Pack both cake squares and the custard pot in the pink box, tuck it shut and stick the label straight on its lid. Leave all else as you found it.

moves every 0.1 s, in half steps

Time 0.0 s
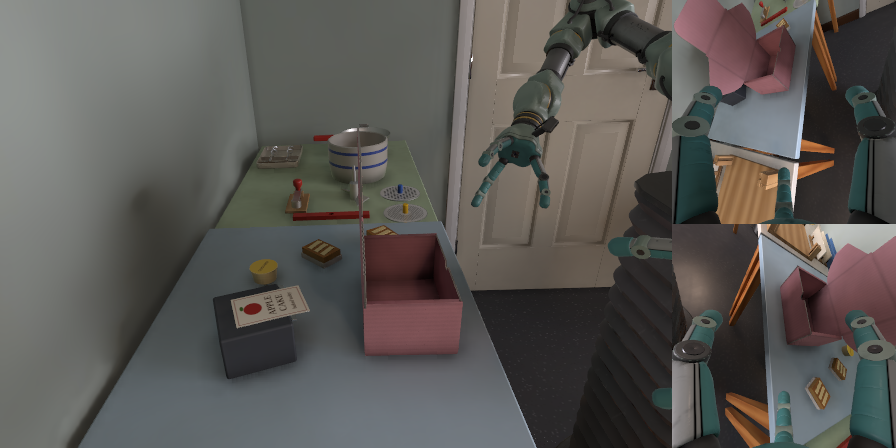C526 R578586453451554431414482547142t500418647i571541647m429541647e650514532 L580573337454556569587514547142t500582647i571459647m429459647e648577254

R502498499 L502498499
R502492499 L502494499
R502482499e497484499 L502482499e498484501
R503464501e498466501 L502464499e498466501
R503446501e498448501 L502444499e498448501
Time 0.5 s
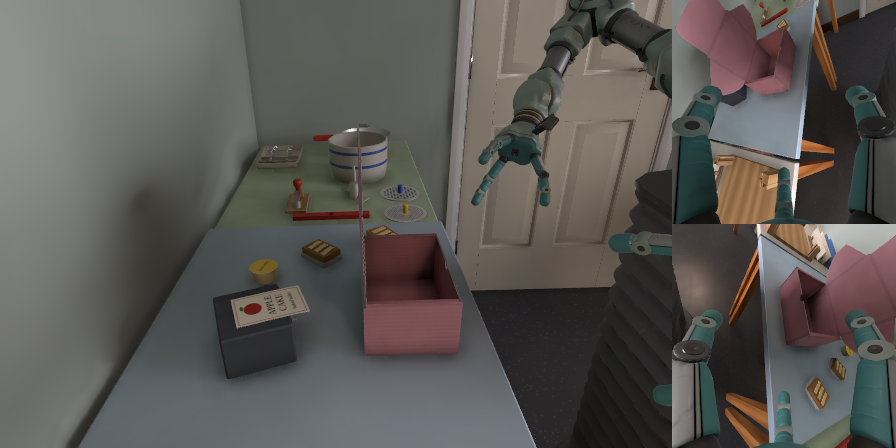C526 R578584453451554431414482547142t500418647i571541647m429541647e650512532 L580571337454556569587514547142t500582647i571459647m429459647e648576254

R503430501e499432498 L502430499e497432499
R503424501e499426496 L504426499e495428497
R502428499e499430496 L504430499e497432497
R504436499e497438499 L502436499e497440499
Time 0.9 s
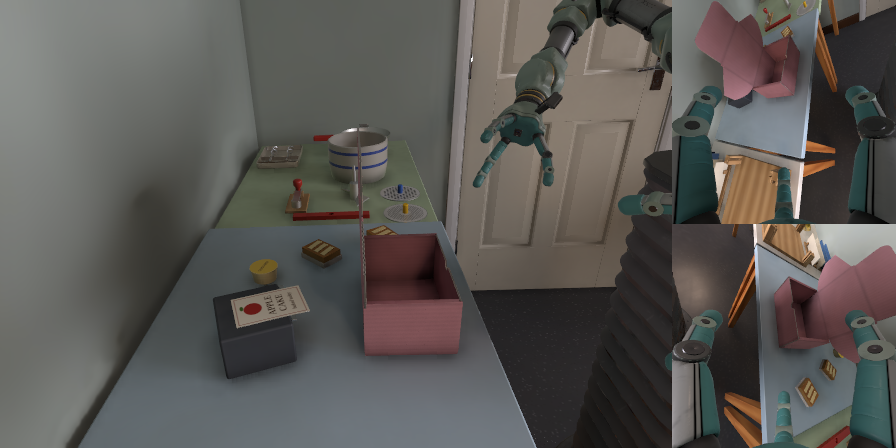C526 R578574453451553431414482547142t500418647i571541647m429541647e650502531 L580560337454556569587515547142t500582647i571459647m429459647e648565254

R504438499e497442499 L502438499e498440501
R503440501e498442501 L503438501e498440501
R503440501e498442501 L503440501e500440500
R503448501e495450504 L503448501e503448503
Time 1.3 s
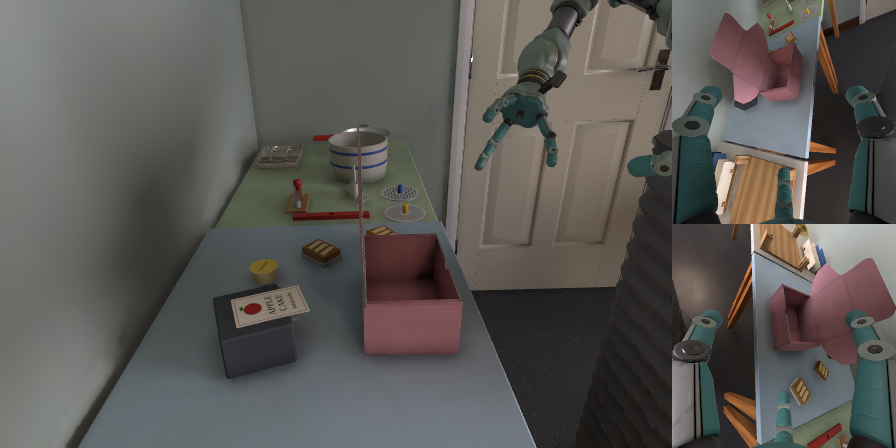C526 R578566453451554431414482547142t500418647i571541647m429541647e650492531 L580552337454556569587514547142t500582647i571459647m429459647e647556254

R503462501e495464504 L502462499e506460504
hold
R502490499
hold
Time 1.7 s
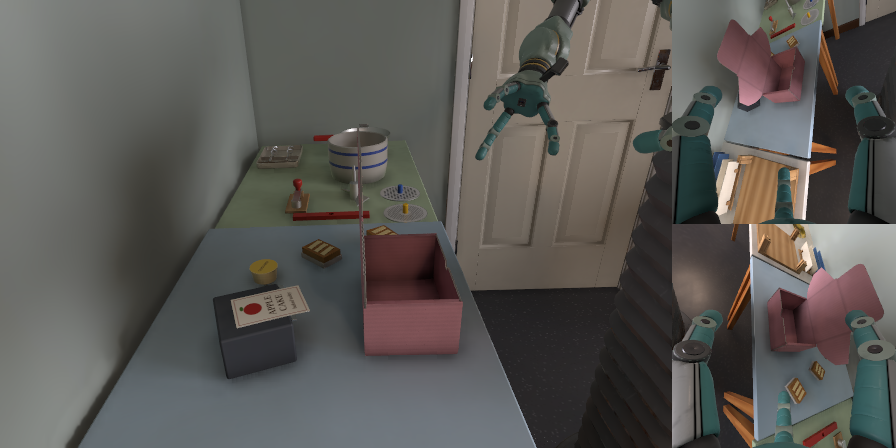C526 R578560453451554431414482547142t500418647i571541647m429541647e650488532 L580547337454556569587514547142t500582647i571459647m429459647e648551254

hold
hold
hold
B503500500
B510499500
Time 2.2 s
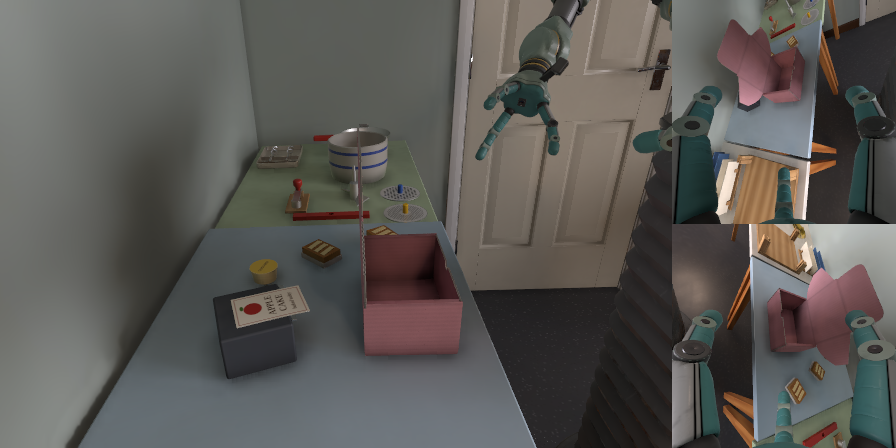C526 R578560453451553431414482547142t500418647i571541647m429541647e650488532 L579547337454556569587514547142t500582647i571459647m429459647e648551254

B521499500
B533498501
B543497501
B551496501
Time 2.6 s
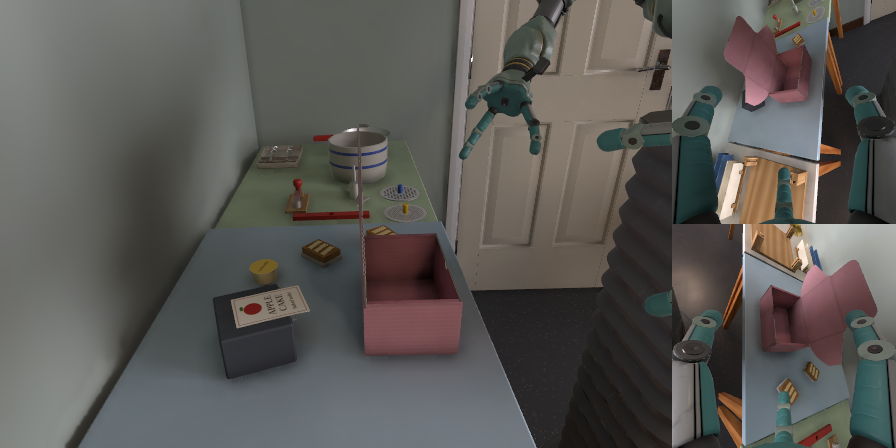C526 R570560453451553431414481547142t500418647i571541647m429541647e637488533 L572546338453556569587515547142t500582647i571459647m429459647e637551255

R494500502 L494500502 B555496500
B558496501
B556496501
B553497501
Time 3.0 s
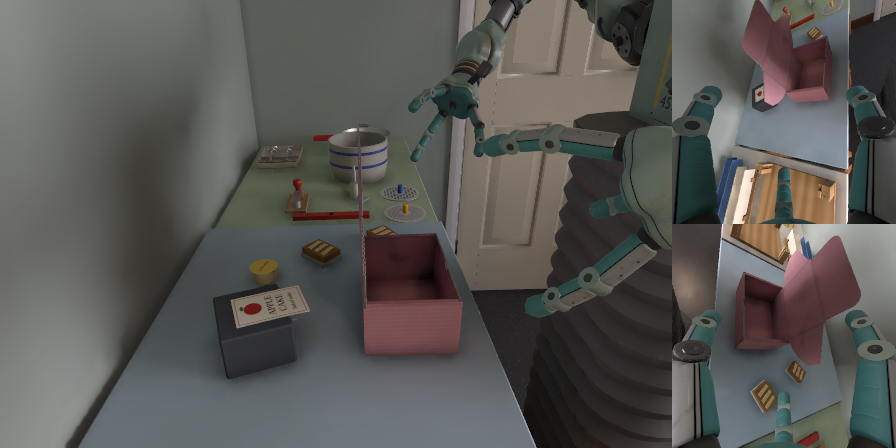C526 R543561456451554431414482547142t500418647i571541647m429541647e615488535 L545547340454556569587514547142t500582647i571459647m429459647e614551258

B547497500
B539498500
B529498501
B517499501
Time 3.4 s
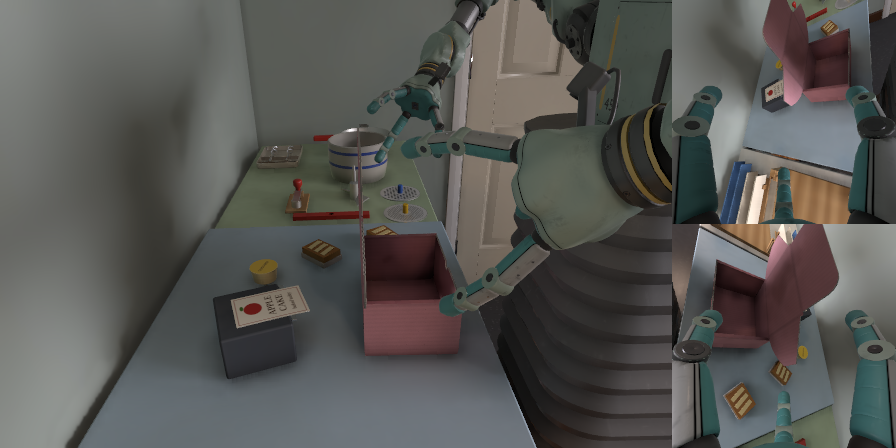C526 R528561457452554431413482547142t500418647i571541647m429541647e599488537 L530547342454556569587514547142t500582647i571459647m429459647e599551259

hold
hold
hold
hold
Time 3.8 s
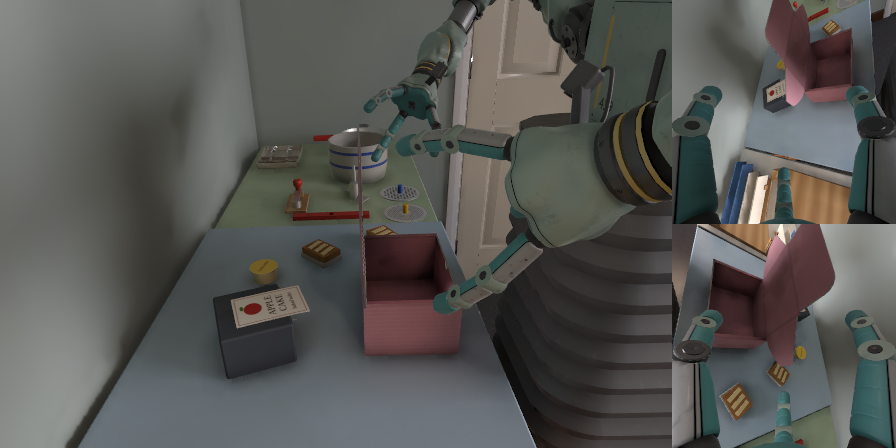C526 R527560457451553431414481547142t500418647i571541647m429541647e598488537 L529546342453556569587515547142t500582647i571459647m429459647e597551259

hold
hold
hold
hold
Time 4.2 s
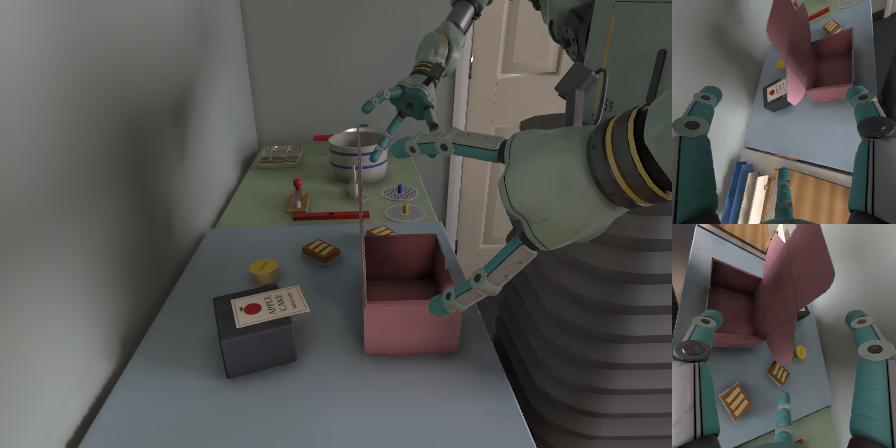C526 R525561457452554431413482547142t500418647i571541647m429541647e597488537 L527547342454556569587514547142t500582647i571459647m429459647e597551259

hold
hold
hold
hold
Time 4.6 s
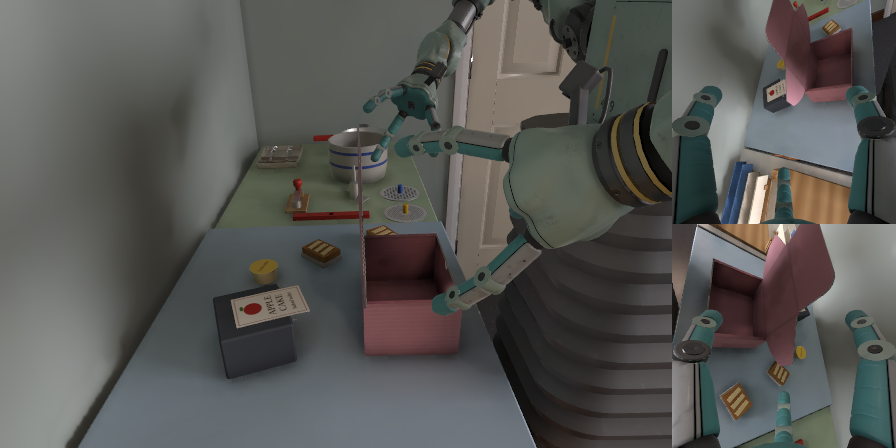C526 R526560457451553431413482547142t500418647i571541647m429541647e597488537 L528547342454556569587514547142t500582647i571459647m429459647e597551259

hold
R499498504501502502500
R495500516506504506500
R486506536512510513500
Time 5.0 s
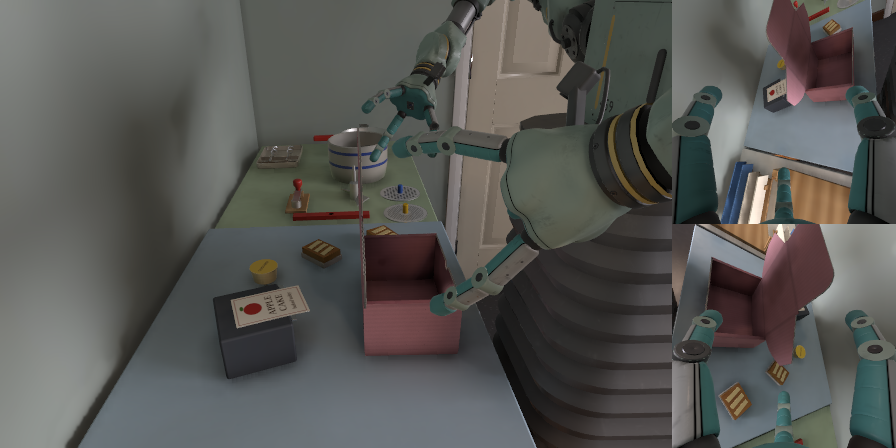C526 R525560458451554431414481547142t500418647i571541647m429541647e597488537 L528547342454556569587514547142t500582647i571459647m429459647e597551259

R475514560523516520500
R469526581533522523500e541546518
R468538598541524523500e549560522
R476552602548522518500e546574521
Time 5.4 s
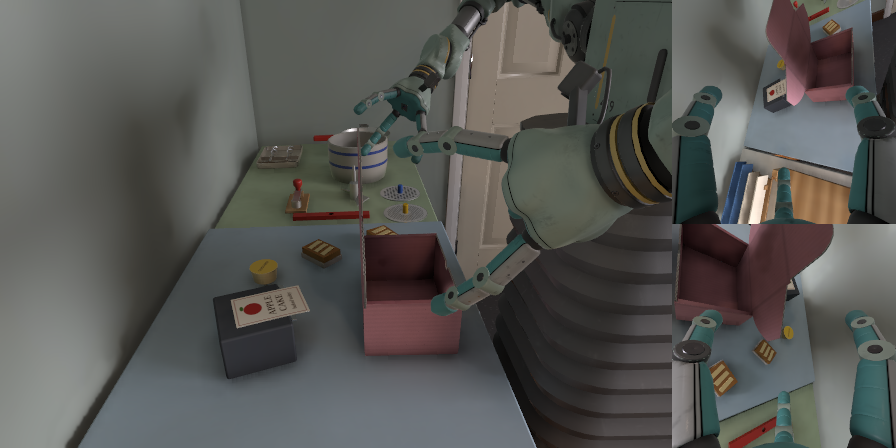C526 R520564469438556445422465551142t500418647i571541647m429541647e603494539 L528547342454556569587514547142t500582647i571459647m429459647e597551259

R487564597552516513500e542582520
R497572583552508505500e533586517
R505574563550500499500e521586512
R512572544546494492500e509584508
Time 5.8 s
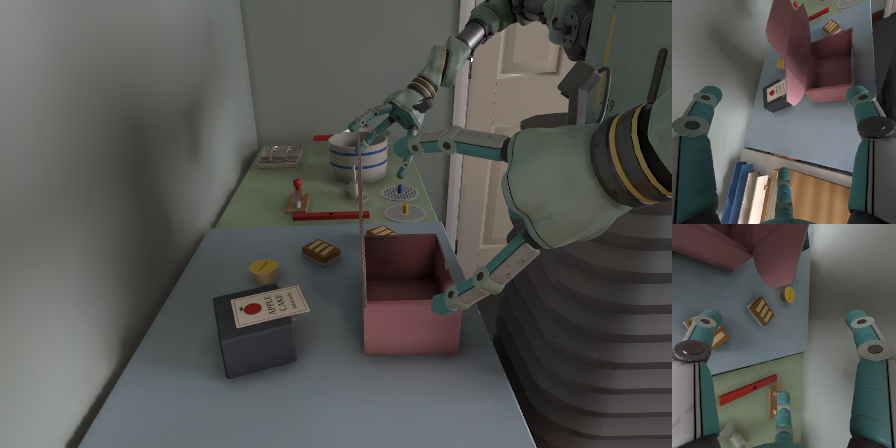C526 R518574483432565465427448545142t500418647i571541647m429541647e609506542 L528547342454556569587514547142t500582647i571459647m429459647e597551259

R514564525539490490500e502574506
R514550512531488490500e494560502
R512532505518490492500e494538502
Re496522499
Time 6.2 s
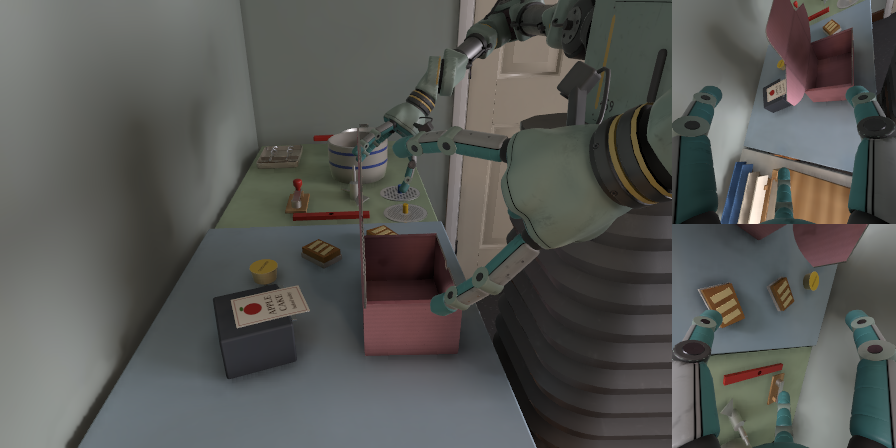C526 R520583487437573473423445532142t500418647i571541647m429541647e609516543 L528547342454556569587514547142t500582647i571459647m429459647e597551259

hold
hold
hold
hold
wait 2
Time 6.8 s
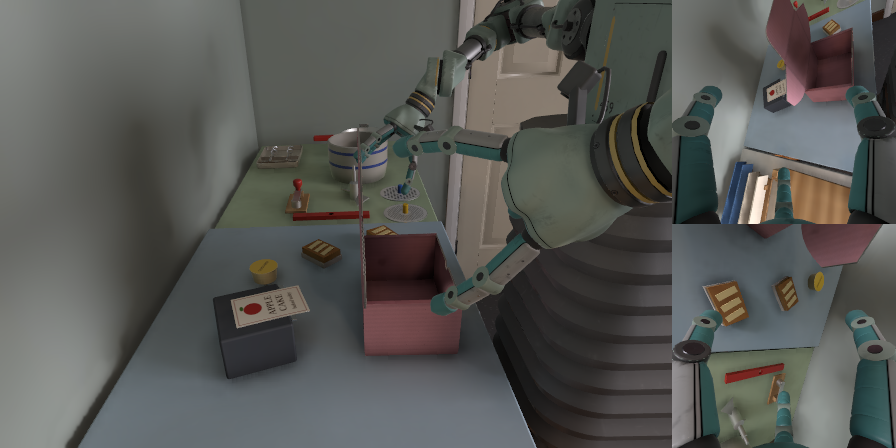C526 R520584487438574474422445529142t500418647i571541647m429541647e609516543 L528547342454556569587514547142t500582647i571459647m429459647e597551259

hold
R504496501
R506496500
hold
hold
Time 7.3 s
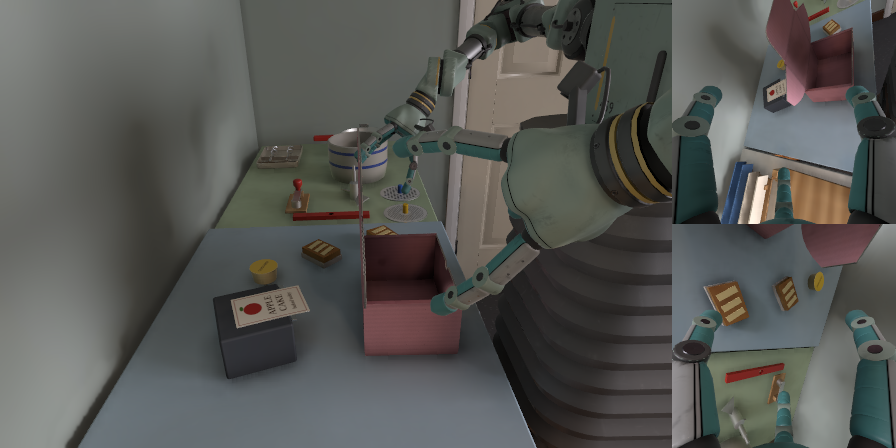C526 R521584487438574474422445529142t500418647i571541647m429541647e609516543 L528547342454556569587514547142t500582647i571459647m429459647e597551259

hold
R502498499502498499500t500501500i499500500m501500500
R503504495513492496500t500509500i492496500m508496500
R505510490527484492500t500512500i490494500m510494500
R505518484541472485500t500511500i491494500m509494500e466594492
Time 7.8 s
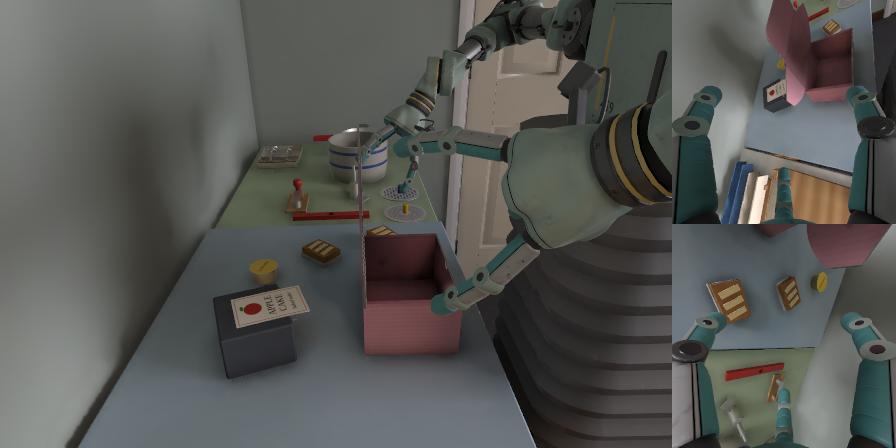C526 R521585487440577476420445524132t500426647i564537647m436537647e608519543 L528547342454556569587514547142t500582647i571459647m429459647e597551259

R508524479550462480500t500508499i491495499m509495499e448614483
R509530474557450474500t500506500i491495500m509495500
R509534470561438468500t500505500i491495500m509495500
R507536468560428464500t500506500i490494500m510494500
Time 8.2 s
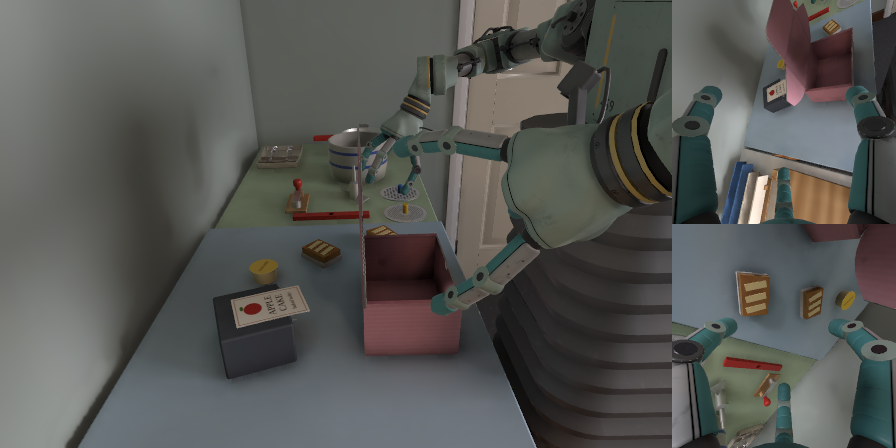C526 R522589484452586485413451496112t500434647i555532647m445532647e600536540 L528547342454556569587514547142t500582647i571459647m429459647e597551259

R505536469557420461500t500507500i490494500m510494500
R505538469547416458500t500508500i490494500m510494500
R505540471540414454500t500508500i490494500m510494500
R504542473530416450500t500508500i496498500m504498500
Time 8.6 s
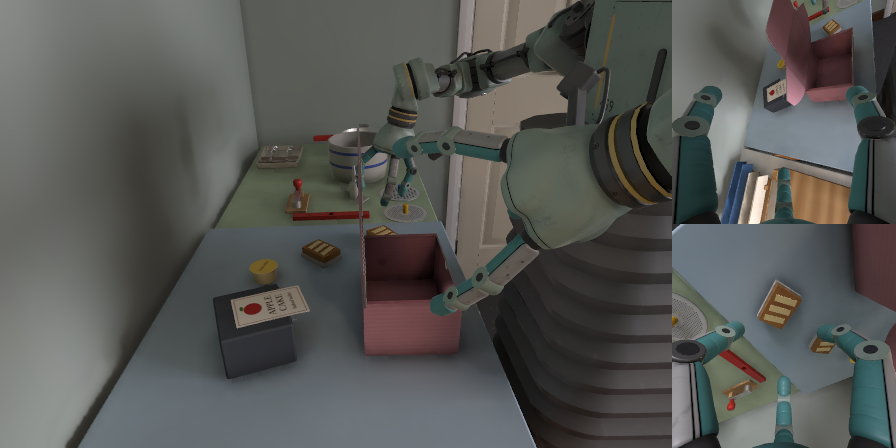C526 R523596479475597496417476450089t500443647i544525647m456525647e583547532 L528547342454556569587514547142t500582647i571459647m429459647e597551259

R503544476522424449500t500508500i496498500m504498500
R502550480513438456500t500508500
R501556485506454465500t500499500i498498500m502498500
R501544491503472478500t500507499i487492497m513492497
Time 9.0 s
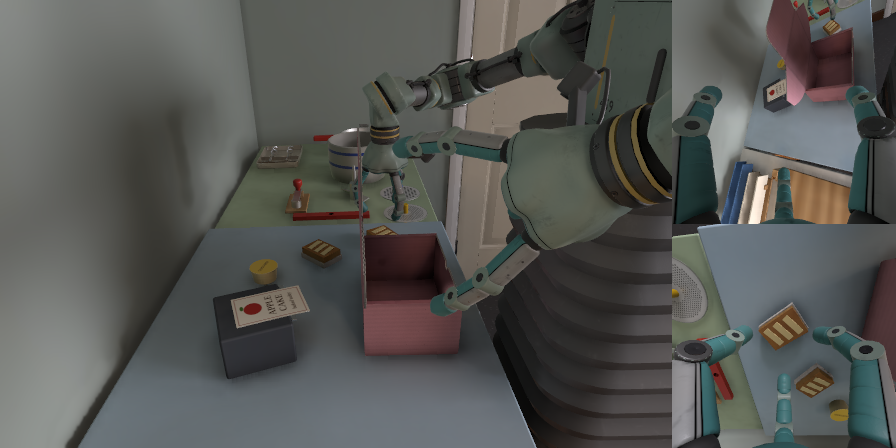C526 R524604476502600503443504418075t500452647i539522647m461522647e571551525 L528547342454556569587514547142t500582647i571459647m429459647e597551259

Rt500503500i499500500m501499500 L504498501
R504510499501494496500t500509499i492496498m508496498
Rt500501500i506504501m494504501
hold
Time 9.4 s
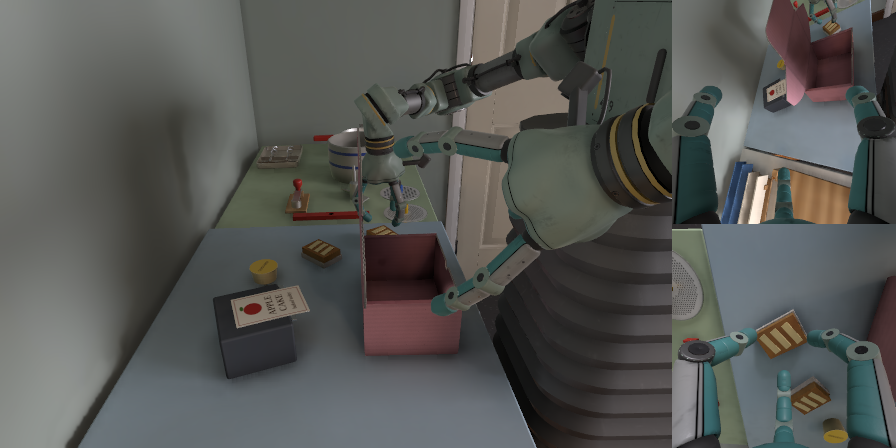C526 R524608475507600504448507415063t500457646i533519646m467519646e569553523 L528547342454556569587514547142t500582647i571459647m429459647e597551259

R502498499
hold
hold
R500498500
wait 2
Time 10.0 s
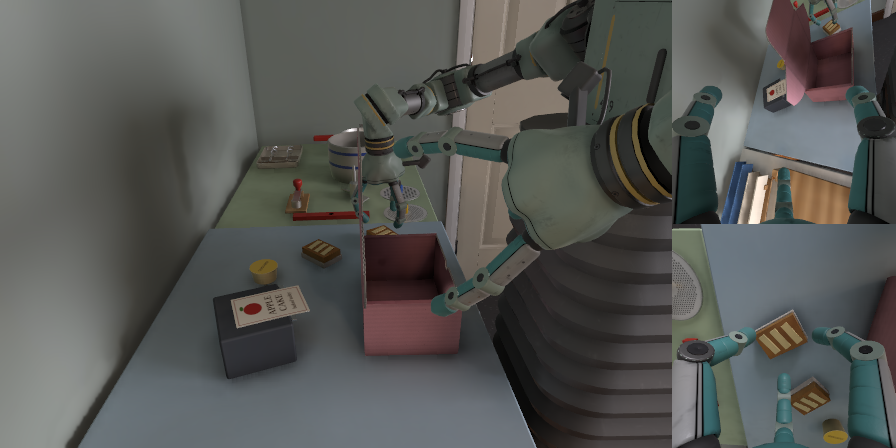C526 R524608475507600504449507415072t500456646i538522647m462522647e569553523 L528547342454556569587514547142t500582647i571459647m429459647e597551259

hold
R499520503
R499542503500502500500e508536487
R499562503
R501568502
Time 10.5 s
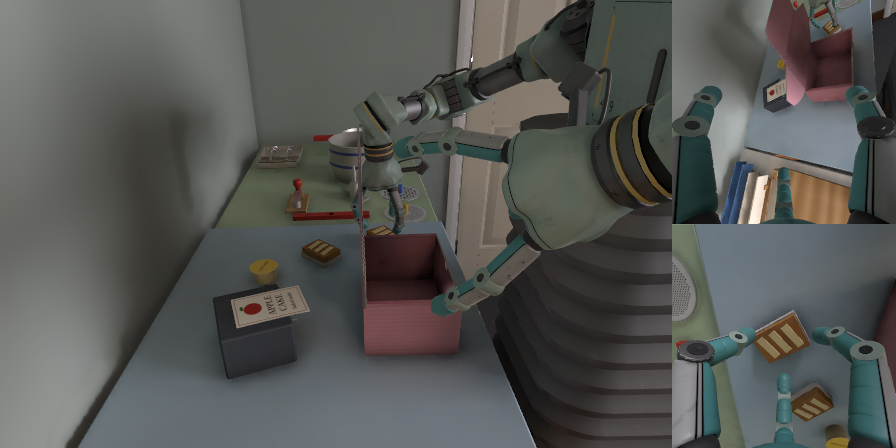C526 R524612475508600504448507415072t500456646i538522647m462522647e570557522 L528547342454556569587514547142t500582647i571459647m429459647e597551259

R501564502
R503554501
R502534499
R503518501
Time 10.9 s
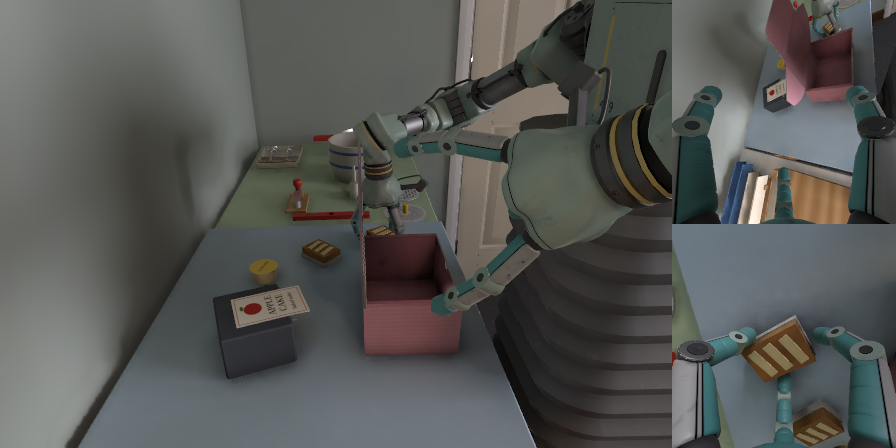C526 R524621475508600504448508415072t500456646i538522647m462522647e572562519 L528547342454556569587514547142t500582647i571459647m429459647e597551259

hold
hold
hold
Rt500504500i497498500m503498500
Rt500507500i494496500m505497500
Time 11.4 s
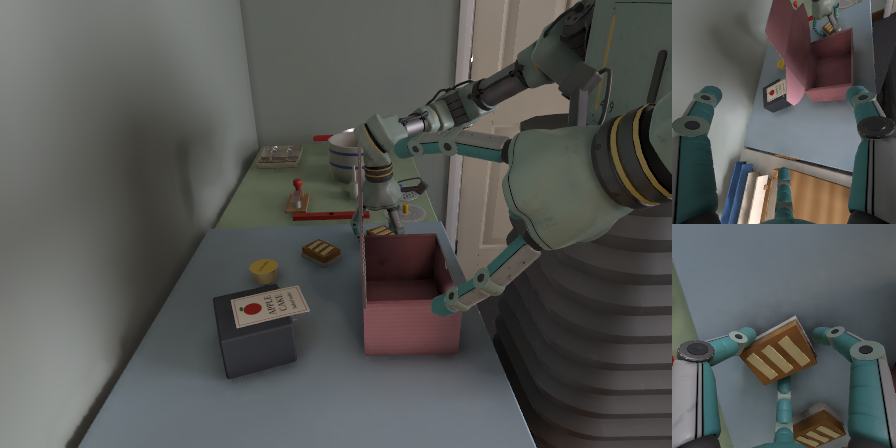C526 R524623475507600504448507415071t500456646i538522647m463522646e572563519 L528547342454556569587514547142t500582647i571459647m429459647e597551259

Rt500504500i495497500
Rt500504499i494496499m507496499
Rt500504499i494497498m507496499
hold
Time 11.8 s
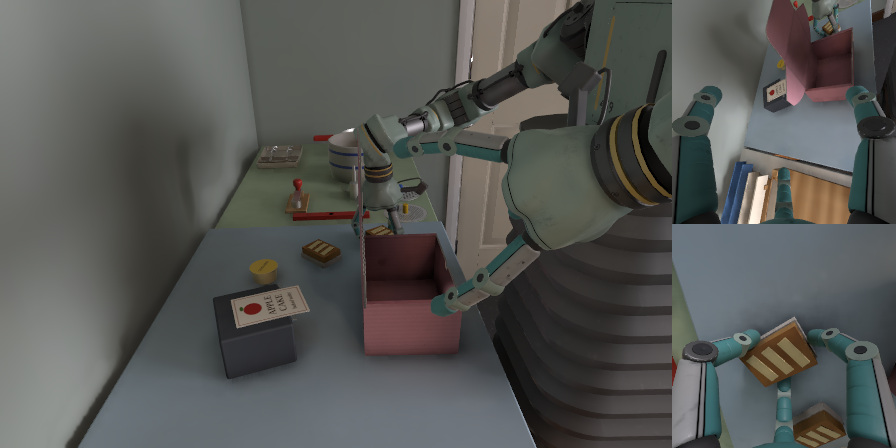C526 R524623475507600504448507415060t500461646i533519646m467520646e572563519 L528547342454556569587514547142t500582647i571459647m429459647e597551259

R503496501i495497499
R502476499t500504500
R505450496500496500500
R514418485499482504500m505496499
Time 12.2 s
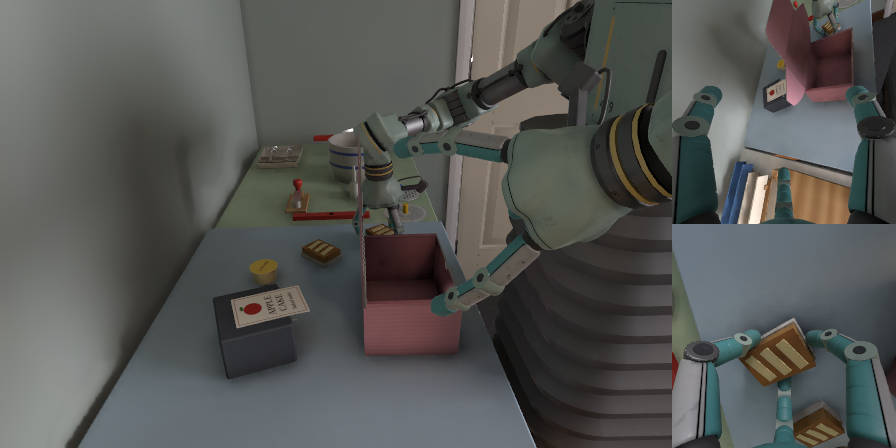C526 R524622475507600504448507415058t500462646i531518646m468519646e572562520 L528547342454556569587514547142t500582647i571459647m429459647e597551259

R528398468497464509500t500505499i496498499m505496499
R540398447496444514500t500505499i496498499m505496499e487464512
R546408433497428518500m505496499e482476502
R542420420501418516500i498499500e463488482
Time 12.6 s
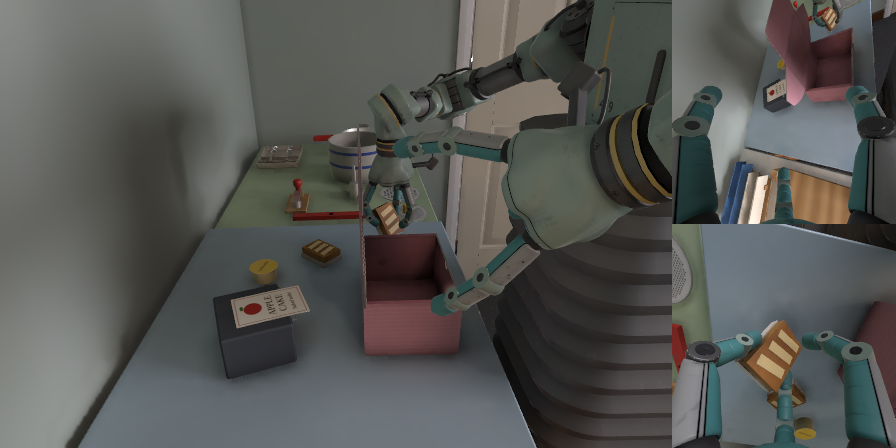C526 R527608470502600504464504407053t500463646i527516645m470519646e570555523 L528547342454556569587514547142t500582647i571459647m429459647e597551259

R534428409503414516500t500505499m505495499
R521436401506412513500
R510442394509410510500i499499500
R499452385512410505500t500505499
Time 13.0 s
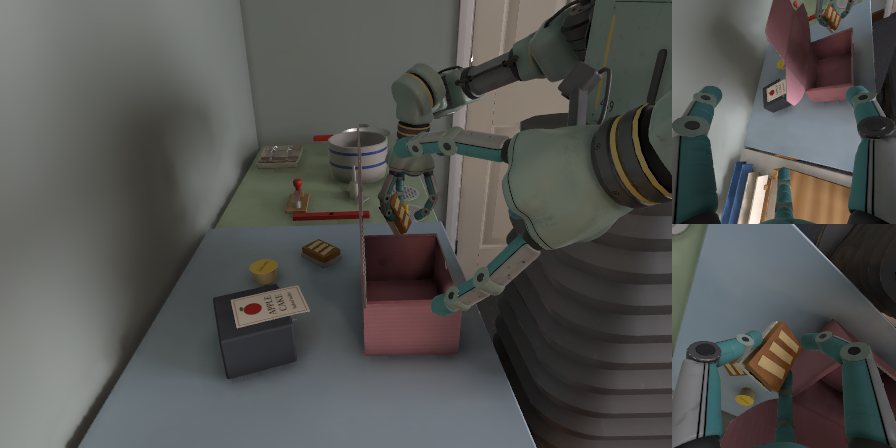C526 R532597457492600504508505400051t500464646i526515645m471519646e560553516 L528547342454556569587514547142t500582647i571459647m429459647e597551259

R487462378516412499500
R475474374518416492500
R465486377521422487500t500505499e384460365
R462500393520436483500e408468374
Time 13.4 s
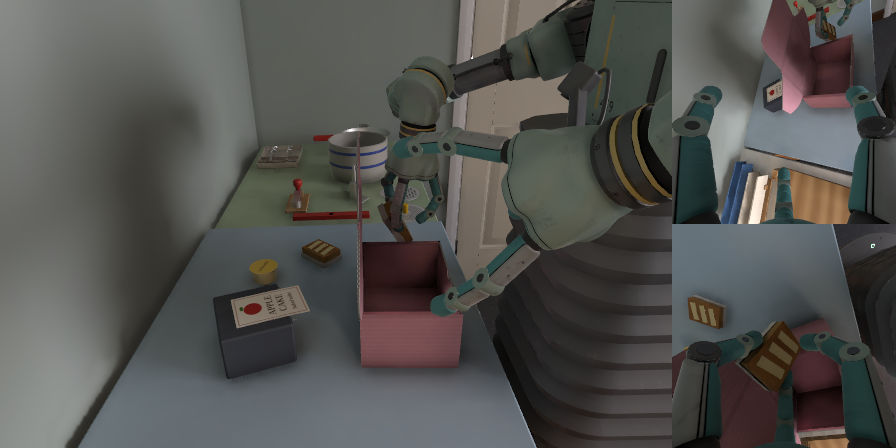C526 R529592438490599508552512415050t500464646i525514645m471519646e541549499 L528547342454556569587514547142t500582647i571459647m429459647e597551259

R466510414516450484500m505494499e435480395
R476512445511468488500i499500500
R489508472
Rt500506499
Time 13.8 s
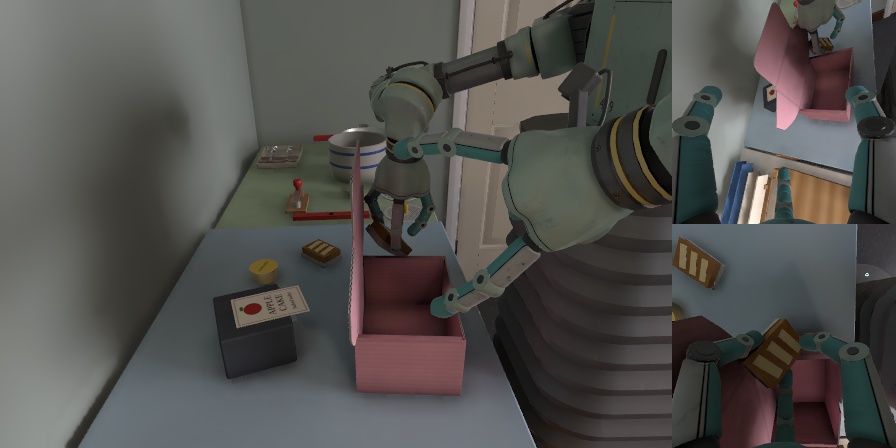C526 R524593425495599515574514434049t500463646i525514645m472519646e533546485 L528547341454556569587514547142t500582647i571459647m429459647e597551259

hold
hold
hold
hold
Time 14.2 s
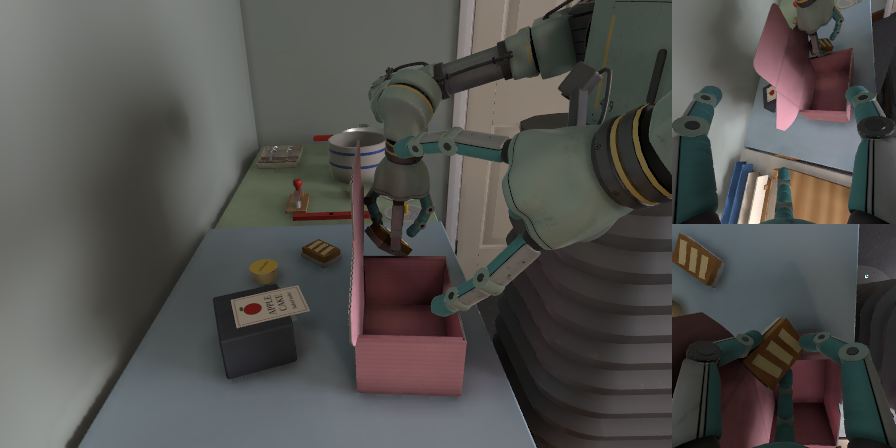C526 R524593425495599515575513435049t500463647i524514645m473519646e533546485 L528547342454556569587514547142t500582647i571459647m429459647e597551259

R521498525496510501500
R537498549494522502500
R550502566489544506500
R551508570485564507500e552512586
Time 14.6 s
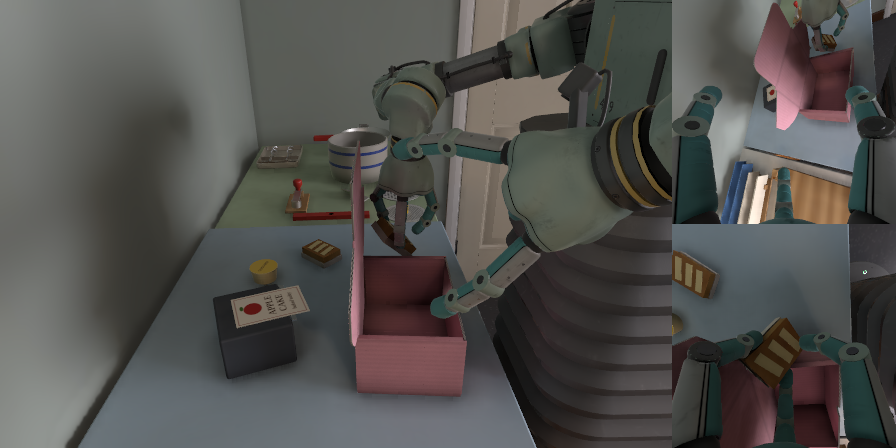C526 R528594429496599513568512428049t500464647i524514645m472519647e535546491 L528547341454556569587514547142t500582647i571459647m429459647e597551259

R549524562483578507500t500506499i499499500m505494498e561526581
R544540553485586505500e565538574
R540552546486590502500e569544564
R536558541485590500500e573548557
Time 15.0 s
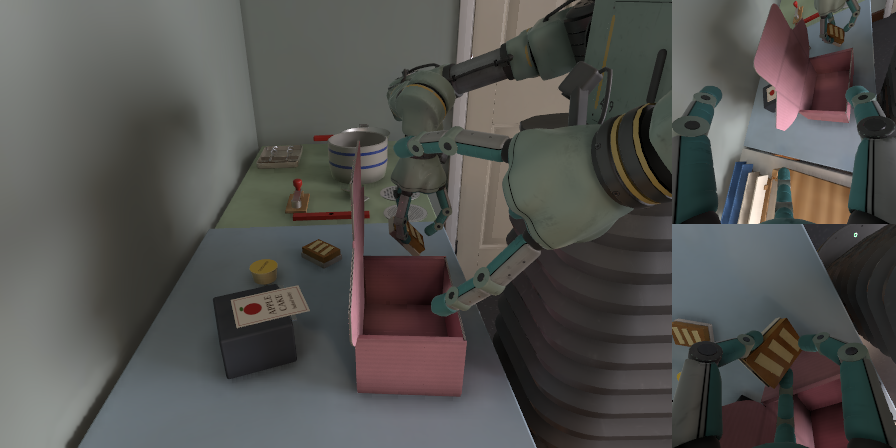C526 R534599438496600506532507406048t500464647i523514645m472520647e545550503 L528547342454556569587514547142t500582647i571459647m429459647e597551259

R533562538487588498500i501501501m504494499e573548552
R530562535489582497500t500505499i502501501m503495499e571546545
R526564528491568497500m502495499
R519562521495552497500t500504499i502501500
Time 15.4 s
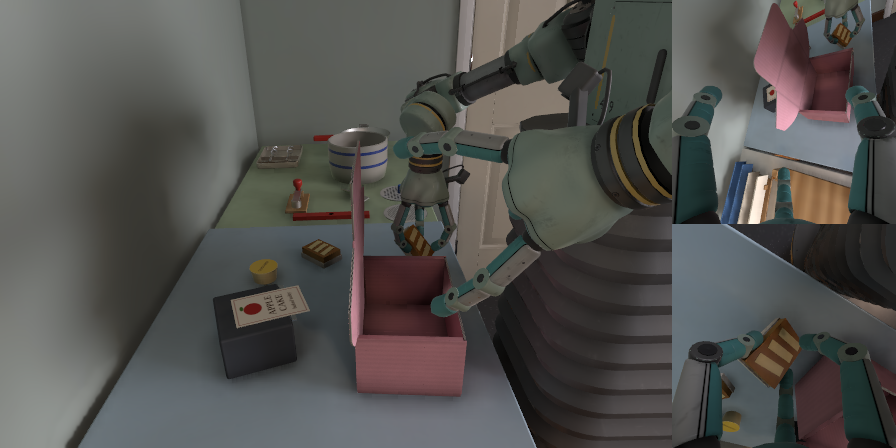C526 R539609443499600501488501401049t500464647i525514646m472520647e556557510 L528547342454556569587514547142t500582647i571459647m429459647e597551259

R512548513496532499500i502501500m502496499
Rt500503499m502496499
Rt500505499i500500501m503495499
R503500501500502500500t500506499i498499500m506493499
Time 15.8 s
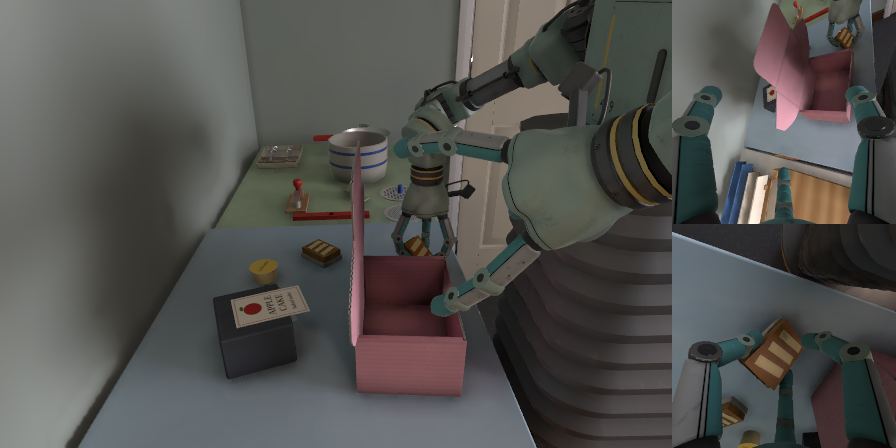C526 R540615444500600499474499403051t500464647i526515646m471520647e561561512 L528547342454556569587514547142t500582647i571459647m429459647e597551259

Rt500507499i497498499m507493498
Rm506493498
Rt500505499i499500500m505494498
Ri501501501m504494499
Rt500504499i502501501m503495499
hold
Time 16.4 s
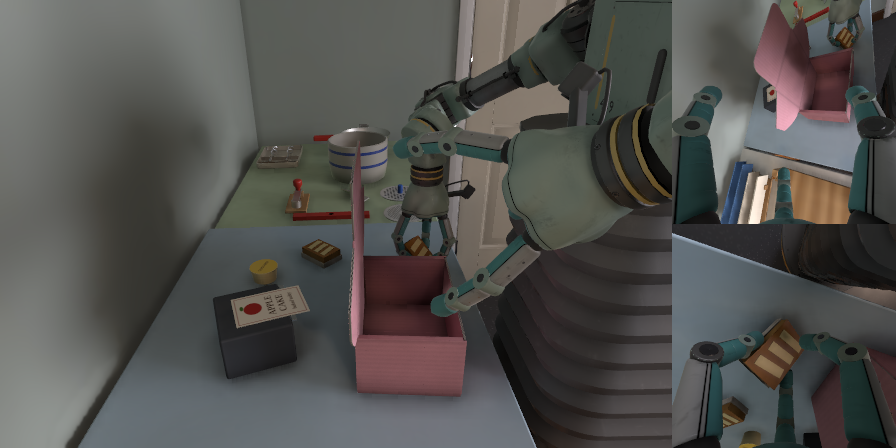C526 R540615444500600499474499403050t500465647i525515646m471520647e560561512 L528547342454556569587514547142t500582647i571459647m429459647e597551259

Rt500503499i502501500m503495499
R503500501497500503500
R504504505493500504500m502495499
R499506511487502500500
R492506515482502491500
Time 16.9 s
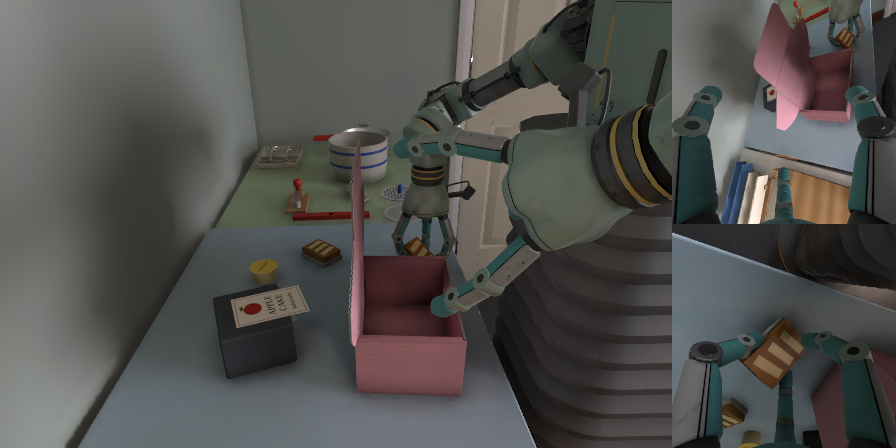C526 R540615445499600496474496404052t500465647i526515646m470520647e563562513 L528547341454556569587514547142t500582647i571459647m429459647e597551259

R485506519480502483500t500504499m504495499
R483506518476500478500t500505499i498499500m505495499
R483508518476500476500
R484510516476500476500m505494498
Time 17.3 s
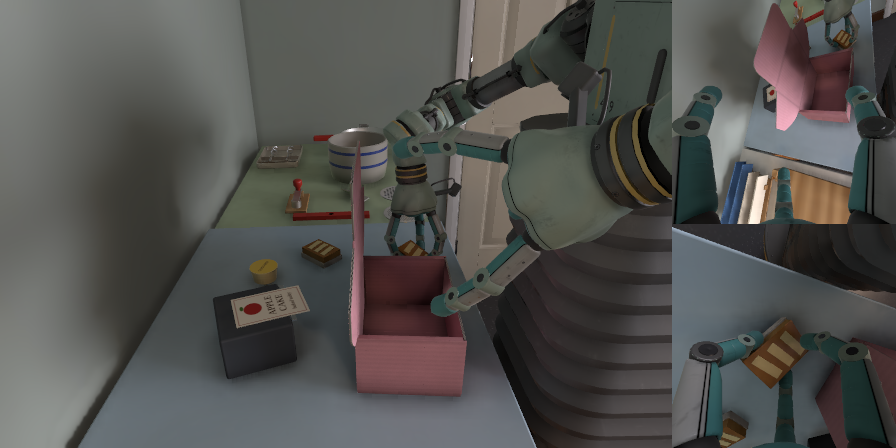C526 R538617447511598484472487405050t500465647i525515646m471520647e567561517 L528547342454556569587514547142t500582647i571459647m429459647e597551259

R486512515476500478500
R488512514478500478500t500504499i501500500m504495499
R488514514478500478500i501501500m503495499
R488514514478500478500i502501500
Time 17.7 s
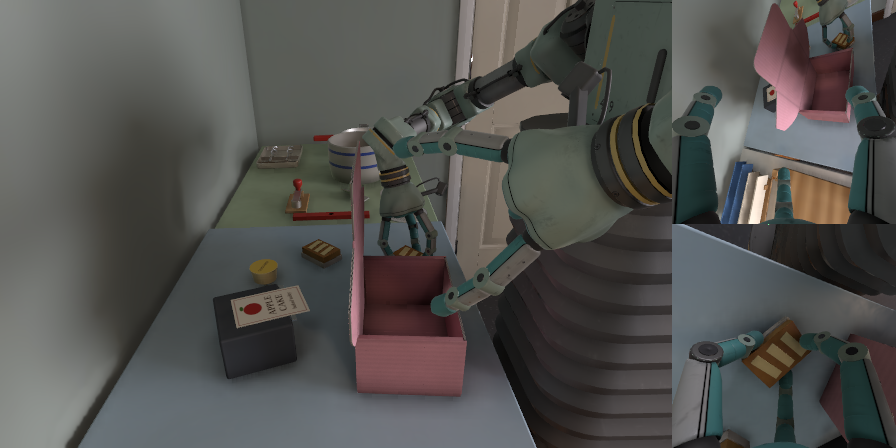C526 R536619449523593473470480407050t500465647i526515646m471520647e569561518 L528547342454556569587514547142t500582647i571459647m429459647e597551259

Rt500503499
hold
R501502502497500497500m503495499
Rt500504500i499499500m504494499
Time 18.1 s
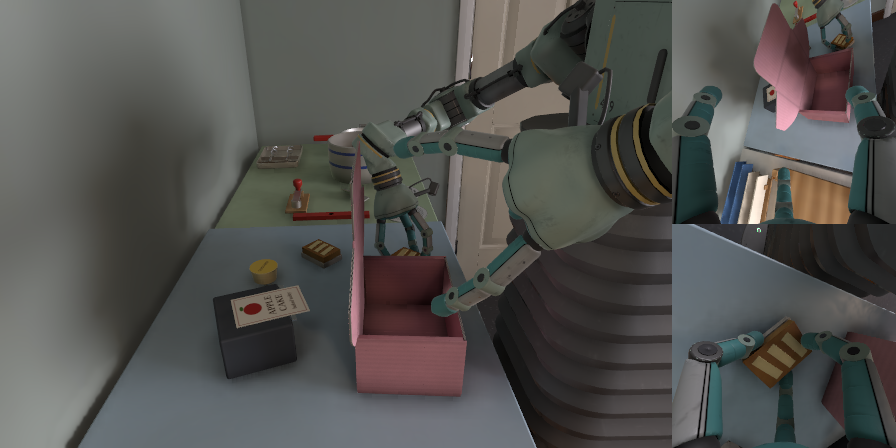C526 R535620450528590467469476408051t500465646i527515646m471520647e569562518 L528547342454556569587514547142t500582647i571459647m429459647e597551259

Rt500505499i497498499m506493498
Rt500506499m507493498
Rt500505499m506493498
Rt500504499i500500501m504494498
Ri501501501m503494499
Rt500503500i502501501
Ri502501500
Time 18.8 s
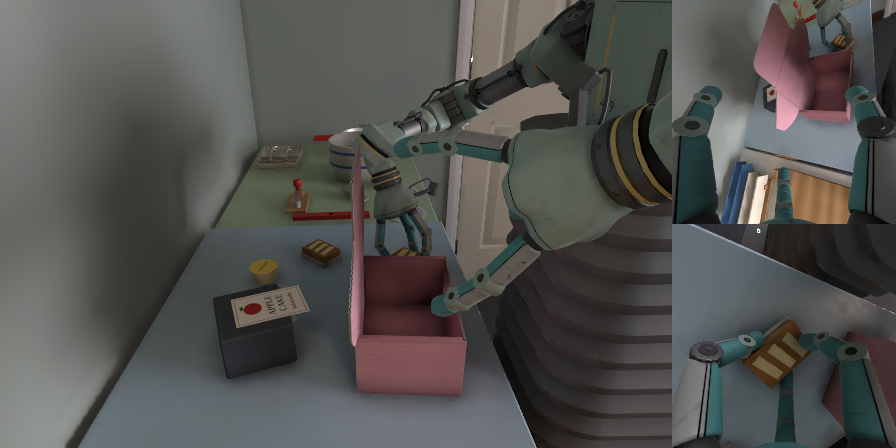C526 R535620450528590467469476408049t500466646i525514646m471521647e569562518 L528547342454556569587514547142t500582647i571459647m429459647e597551259

R502500499508500506500t500499500i504503500m500496499
R503502497518498511500t500495500i509505501m495499500
R505504494529496518500t500491500i511507501m491501500
R506506492536494520500t500492500
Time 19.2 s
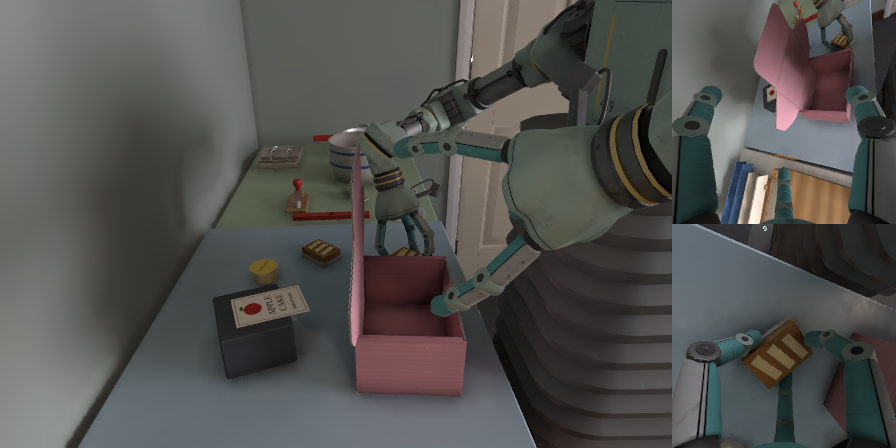C526 R535621450525593474471482406060t500461647i532519647m467520647e568562517 L528547342454556569587514547142t500582647i571459647m429459647e597551259

R506506492539494523500t500494500i506503500m493502500
R505506490539494525500t500498500m497501500e464508467
R504504492537494524500e466508467
R504504492532494521500
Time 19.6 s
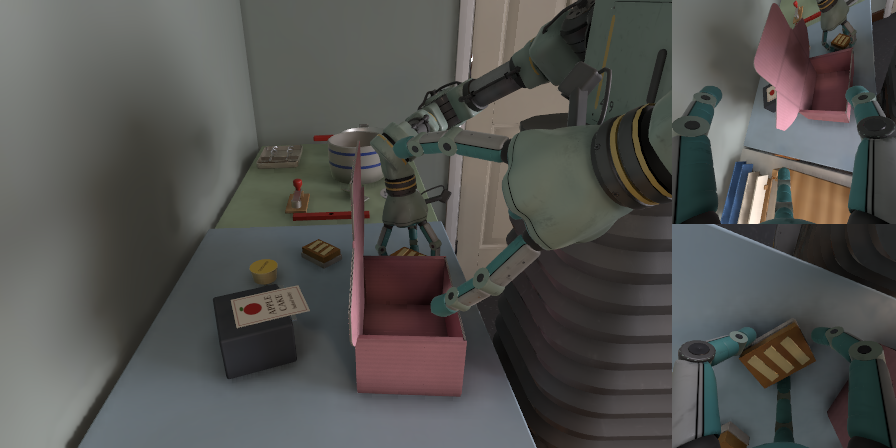C526 R536622449513599494475498403071t500456647i538522647m462522647e563562513 L528547342454556569587514547142t500582647i571459647m429459647e597551259

R503504497524496516500
R503502497516498510500
R504502499510500505500m500501500
hold
